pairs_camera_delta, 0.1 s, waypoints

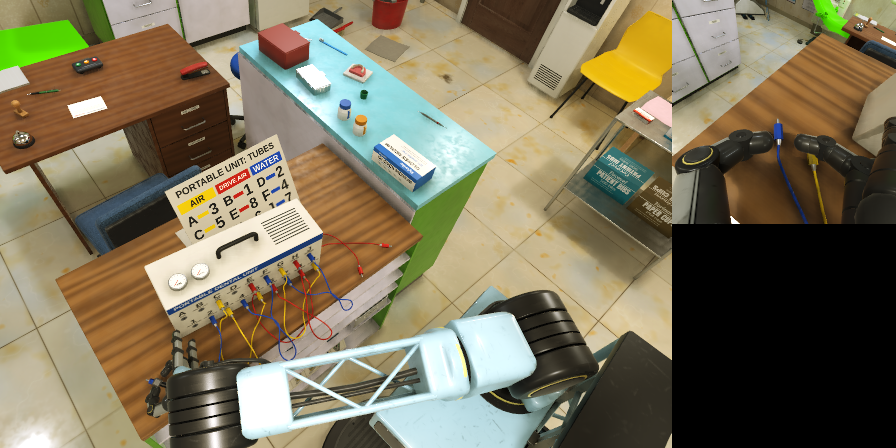R -487 431 1199, -77 1 64, 36 -83 44, 24, tips 0 -25 158, 30 125 157, 0 23 160, -30 123 158. Base. Camera 1303, 9 -59 -80

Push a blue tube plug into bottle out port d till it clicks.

position x=-15 y=+10 z=+20 rotation rx=+1.9 ry=-6.0 rz=-2.7 grip=+1 index index_x=+0 index_y=-1 index_z=+1 middle middle_x=+0 middle_y=+0 middle_z=+0 ring ring_x=+0 ring_y=+3 ring_z=-3 | base forward=+0 left=+0 turn_left=+0.1
